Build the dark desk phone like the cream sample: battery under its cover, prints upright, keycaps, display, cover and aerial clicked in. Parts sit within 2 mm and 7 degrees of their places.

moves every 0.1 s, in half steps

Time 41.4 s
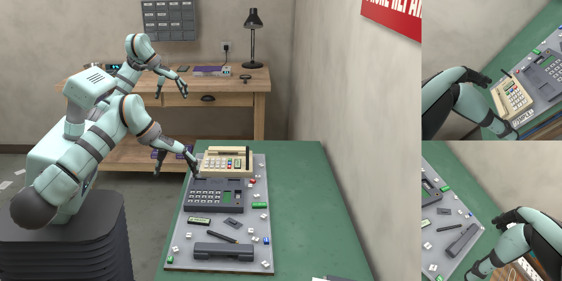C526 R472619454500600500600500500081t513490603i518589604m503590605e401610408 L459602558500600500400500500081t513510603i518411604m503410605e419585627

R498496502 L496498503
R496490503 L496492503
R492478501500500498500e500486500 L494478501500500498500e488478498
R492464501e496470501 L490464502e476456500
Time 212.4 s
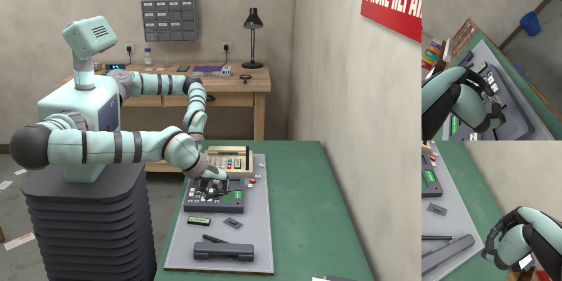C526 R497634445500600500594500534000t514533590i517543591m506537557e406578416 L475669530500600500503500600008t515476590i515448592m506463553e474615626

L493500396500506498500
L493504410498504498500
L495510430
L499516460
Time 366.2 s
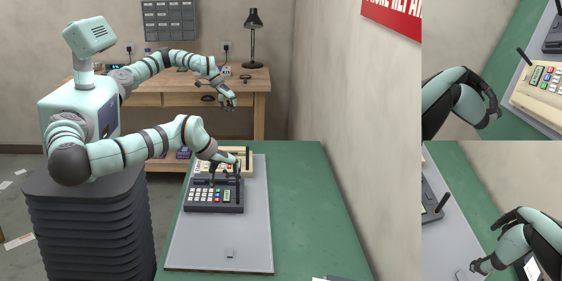C526 R504636467500600500597500526041t512502605i513575605m506537563e422591418 L510635598500600500414500551000t514466590i516457591m506463557e443592667

hold
R498498500
hold
Lt500499499m500500501
Lt500506501i499494501m500500502
Lt498516502i497481502
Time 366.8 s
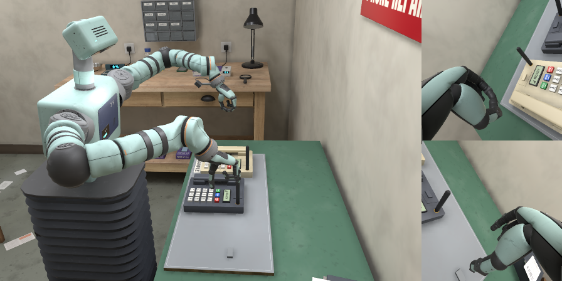C526 R504636467500600500597500526041t512503605i513575605m506537563e421591417 L511635598500600500414500551000t514467590i516456591m506463557e443592667

R498496500 Lt498520501i497475501m500500502
Lt498518500m500500504
Lt499512499
Lt500506499
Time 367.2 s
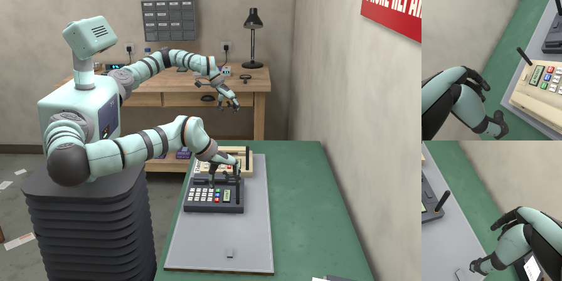C526 R504636467500600500597500526041t512503605i513575605m506537563e421591417 L511635598500600500414500551025t512486591i513433592m506463560e443592667

Lt501502500i500500499
hold
hold
hold
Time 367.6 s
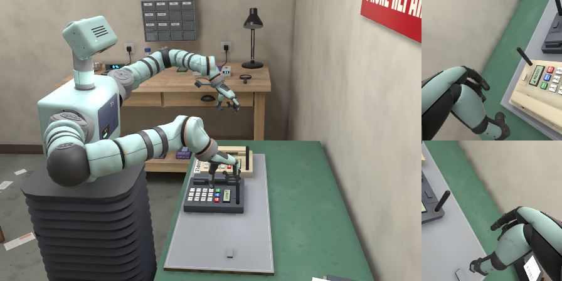C526 R504636467500600500597500526041t512503605i513575605m506537563e421591417 L511635598500600500414500551029t513490591i513432591m506463562e443592667

hold
hold
hold
hold
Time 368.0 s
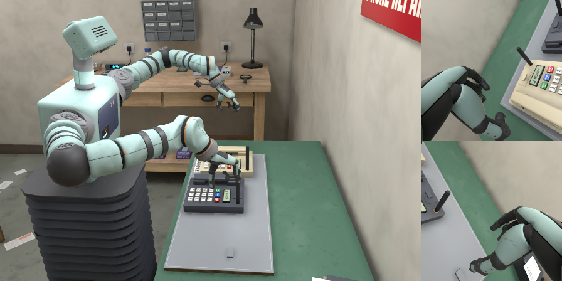C526 R504636467500600500597500526041t512503605i513575605m506537563e421591417 L511635598500600500414500551029t513490591i513432591m506463562e443592667

done
